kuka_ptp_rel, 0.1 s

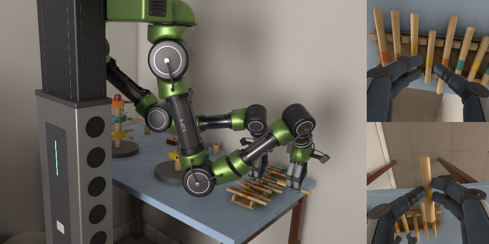R joints 56 10 124 33 -110 138, 346 -534 117, -7 -1 -100, -100 -6 7, 6, tips 0 -11 143, 12 12 145, -12 11 145. L joints -64 47 55 -33 -86 -115, 416 -357 74, -7 -1 -100, 100 5 -7, 17, tips 0 17 146, 12 -16 147, -12 -16 147. Torso joints 538. Base. Camera -634 -940 582, 71 65 -26, 69 -73 4

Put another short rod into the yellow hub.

R: GRIP(0.0)
L: PTP_REL {A1 -0.13, A2 0.40, A3 -1.75, A4 -0.52, A5 0.49, A6 0.99}
L: GRIP(16.9)
